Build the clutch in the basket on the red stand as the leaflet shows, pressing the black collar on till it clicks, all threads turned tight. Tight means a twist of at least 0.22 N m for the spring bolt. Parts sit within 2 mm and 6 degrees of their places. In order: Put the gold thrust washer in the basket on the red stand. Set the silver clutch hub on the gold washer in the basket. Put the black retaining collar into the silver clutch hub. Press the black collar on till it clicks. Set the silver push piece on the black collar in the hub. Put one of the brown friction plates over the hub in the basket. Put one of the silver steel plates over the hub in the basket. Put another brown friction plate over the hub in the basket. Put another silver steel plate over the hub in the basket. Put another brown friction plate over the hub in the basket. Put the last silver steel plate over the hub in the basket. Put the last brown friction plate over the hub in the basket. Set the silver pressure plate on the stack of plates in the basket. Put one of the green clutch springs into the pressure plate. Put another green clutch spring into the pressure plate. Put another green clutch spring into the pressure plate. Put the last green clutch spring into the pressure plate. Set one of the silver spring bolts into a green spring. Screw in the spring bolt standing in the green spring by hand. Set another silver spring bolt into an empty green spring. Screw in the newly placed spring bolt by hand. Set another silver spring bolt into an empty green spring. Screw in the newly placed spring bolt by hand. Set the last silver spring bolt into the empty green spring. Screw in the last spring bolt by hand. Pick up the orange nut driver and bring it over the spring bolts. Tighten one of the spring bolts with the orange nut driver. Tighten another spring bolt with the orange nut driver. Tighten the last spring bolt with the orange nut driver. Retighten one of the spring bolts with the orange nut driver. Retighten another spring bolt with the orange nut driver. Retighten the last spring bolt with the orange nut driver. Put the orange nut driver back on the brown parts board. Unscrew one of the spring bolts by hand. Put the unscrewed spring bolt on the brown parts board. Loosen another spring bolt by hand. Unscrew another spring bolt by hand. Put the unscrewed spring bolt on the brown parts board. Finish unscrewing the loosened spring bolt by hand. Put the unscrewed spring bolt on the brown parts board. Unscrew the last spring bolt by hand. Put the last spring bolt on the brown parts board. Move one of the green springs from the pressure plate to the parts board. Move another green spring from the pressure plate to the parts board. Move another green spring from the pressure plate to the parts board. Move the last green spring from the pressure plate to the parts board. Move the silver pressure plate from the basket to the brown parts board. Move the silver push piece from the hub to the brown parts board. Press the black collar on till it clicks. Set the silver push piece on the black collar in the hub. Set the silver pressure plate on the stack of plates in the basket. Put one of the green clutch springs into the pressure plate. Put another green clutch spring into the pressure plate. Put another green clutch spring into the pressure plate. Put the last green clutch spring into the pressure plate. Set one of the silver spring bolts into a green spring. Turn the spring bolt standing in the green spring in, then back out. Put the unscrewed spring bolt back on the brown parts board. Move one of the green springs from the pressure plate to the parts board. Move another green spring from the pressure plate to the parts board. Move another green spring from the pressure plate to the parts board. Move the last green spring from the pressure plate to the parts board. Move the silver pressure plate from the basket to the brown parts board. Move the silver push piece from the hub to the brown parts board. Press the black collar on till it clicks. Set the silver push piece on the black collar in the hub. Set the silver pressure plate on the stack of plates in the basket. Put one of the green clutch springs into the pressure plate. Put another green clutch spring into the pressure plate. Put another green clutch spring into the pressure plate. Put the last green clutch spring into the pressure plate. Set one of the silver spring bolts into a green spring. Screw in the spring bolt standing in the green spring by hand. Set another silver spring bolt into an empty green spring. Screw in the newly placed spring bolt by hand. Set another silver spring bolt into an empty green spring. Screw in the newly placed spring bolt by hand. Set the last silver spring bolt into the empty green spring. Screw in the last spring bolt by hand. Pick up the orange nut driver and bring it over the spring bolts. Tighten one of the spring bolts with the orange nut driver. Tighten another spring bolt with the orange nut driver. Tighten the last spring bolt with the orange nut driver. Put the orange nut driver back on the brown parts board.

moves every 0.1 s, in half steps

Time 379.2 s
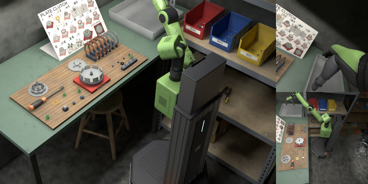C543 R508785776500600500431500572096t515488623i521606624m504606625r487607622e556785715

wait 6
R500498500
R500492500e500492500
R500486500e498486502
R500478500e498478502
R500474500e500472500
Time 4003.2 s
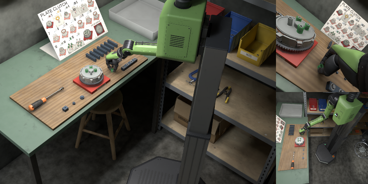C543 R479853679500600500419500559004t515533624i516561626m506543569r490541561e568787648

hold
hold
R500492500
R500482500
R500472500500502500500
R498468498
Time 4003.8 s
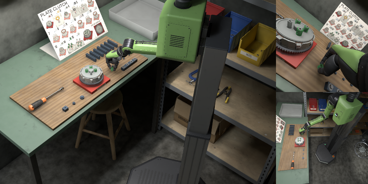C543 R479849679500600500420500559004t515533624i516561626m506544568r490541560e569787648

R487464491t502505499
R473460483500498500500
R454452473500492502500
R440444461500488502500
R437438453502484500500
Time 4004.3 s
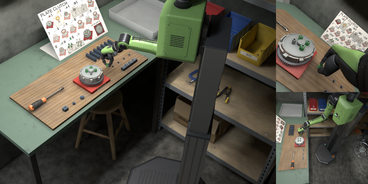C543 R470838674499600500417499556004t516534625i516561626m506544568r490541560e564788646

R441436447502480500500
R446440437502476500500
R450450429500474500500
R452470429498474500500
R452488433498476498500
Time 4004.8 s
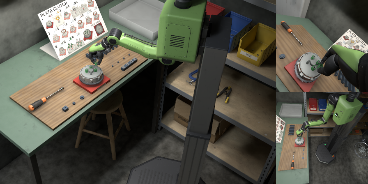C543 R457825658499600501407499538004t516534625i516561626m506544568r490541560e551790636

R461498448498480498500
R474500465498488500500
R489502483498494500500
hold
hold
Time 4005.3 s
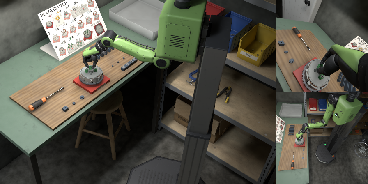C543 R451825651500600500404500528004t516534625i516561626m506544568r490541560e544790630

hold
hold
R502502500500500504500
R504506500502500508500
R506508500503500512500
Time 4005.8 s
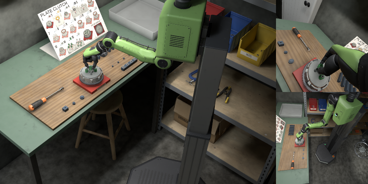C543 R451825650497600501404497528004t516534625i516561626m506544568r490541560e546790629

R506510498505498514500
R506508498505498516500
R508508498505500516500
R508506498503500516500
R510506495505498516500
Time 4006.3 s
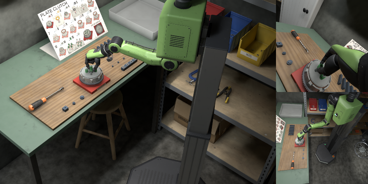C543 R452827650483598504405483527004t516534625i516561626m506544568r490541560e554791628

R508508496503498512500
R504508498
R498508500500500502500
R494506502500500500500
R494504502500500496500
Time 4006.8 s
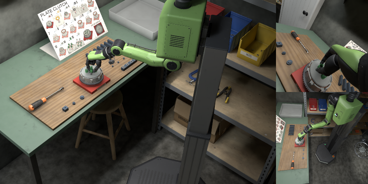C543 R452829650479598505406479526004t516534625i516561626m506544568r490541560e557791627

R494500502498500494500
R496500500498500494500
R496500500498500492500
R496500500497500490500
R494500502495502488500
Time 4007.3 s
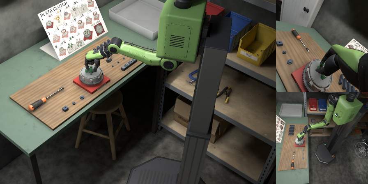C543 R452829650487599504405486527004t516534625i516561626m506544568r490541560e553791628

R496504500495502486500
R496504500495502486500
R498504500497500486500
R498504500497500486500
R500508500
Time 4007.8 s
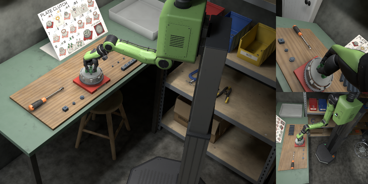C543 R451830650499600500404499528004t516534625i516561626m506544568r490541560e547791629

R500512500
R500510500
hold
hold
hold
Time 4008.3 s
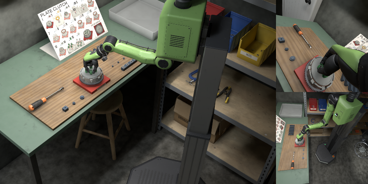C543 R451832650499600500404499528004t516534625i516561626m506544568r490541560e547790629

hold
Rt501502499i500498499
Rt500501500i500500501
Rt500498500i500501500
Rt500497500i500502500
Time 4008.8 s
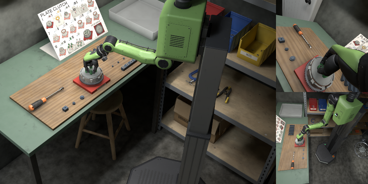C543 R451832650499600500404499528006t516532625i516562626m506544568r490541560e547790629

Rt500497500i500502499
Rt500498500
Rm500500502r500499503
Ri499500500r500499504
R502496500m500500502r500499504
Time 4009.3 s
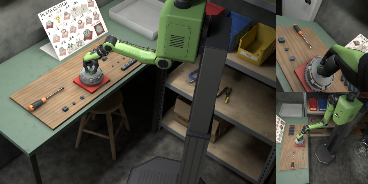C543 R451832650499600500404499528009t515530625i516564626m506544570r490540564e547790629

R502488500m500500502r500500503
R502476500m500500502
R500464500m500500502
R500462500m500500502
R500470500m500500502
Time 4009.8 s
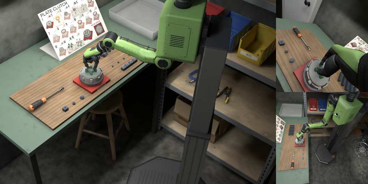C543 R452825650499600500404499528009t515530625i515564626m506544572r490541566e546790629

R500482498m500500502
R500492498
hold
hold
R500500500
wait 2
Rt500499500i500502500
Rt499490502i499512502
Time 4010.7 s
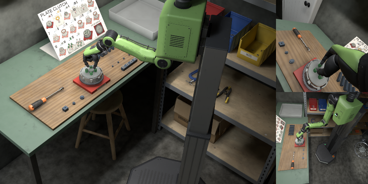C543 R452823650499600500404499528010t515529625i515565626m506544574r490541566e546790629

Rt499475502i499527502
Rt500465499i500534499
Rt501468497i501528496
hold
hold
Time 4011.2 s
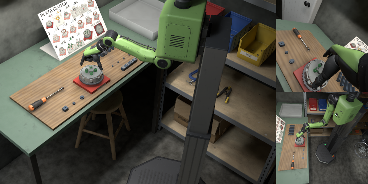C543 R452823650499600500404499528070t515489623i515604624m506544574r490541566e546790629

hold
hold
R508506508500504500500t500512501i500492501
R521512519500508500500t500516501i500489502
R542522534500516500500t500514499i500487501
R559530549500520500500t500510493i500488492
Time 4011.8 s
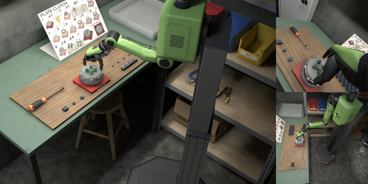C543 R456825654499600500406499534051t516503624i515594626m506544574r490541566e550791632

R573536560500524498500t500511485i500489489
R580538564500526500500t500510484i501489483
R582538566500526500500t501511489i501490489
R582538566500526500500t501512495i501490494
R582534568500524498500i501490499
